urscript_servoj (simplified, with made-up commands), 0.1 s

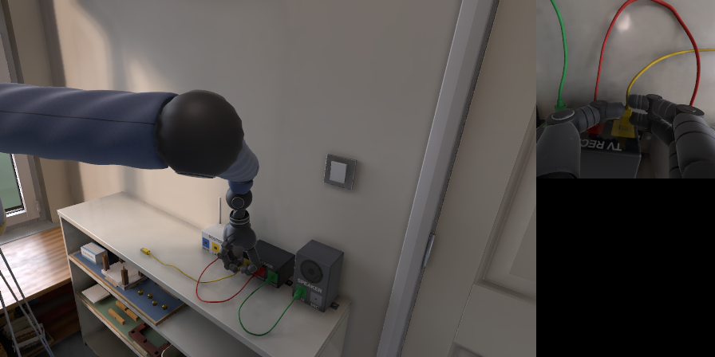R joints 98 63 -120 108 -64 -6 31, 672 -471 33, 6 0 -100, -21 98 -1, 4, tips 0 -13 159, 15 11 159, -15 16 161. Torso joints 737. Camera 112 -1080 652, 69 64 -34, 69 -72 6
servoj([1.7133, 1.1052, -2.1031, 1.8877, -1.1181, -0.1066, 0.5359])
rq_move(248)
set_thumb([0.000, -0.013, 0.159])
set_index([0.015, 0.011, 0.159])
set_middle([-0.015, 0.016, 0.161])
set_torso([0.737])

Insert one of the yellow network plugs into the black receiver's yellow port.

servoj([1.7073, 1.0907, -2.0985, 1.8584, -1.1097, -0.0883, 0.5107])
rq_move(254)
set_thumb([0.000, 0.010, 0.142])
set_index([0.015, -0.007, 0.148])
set_middle([-0.015, -0.007, 0.147])
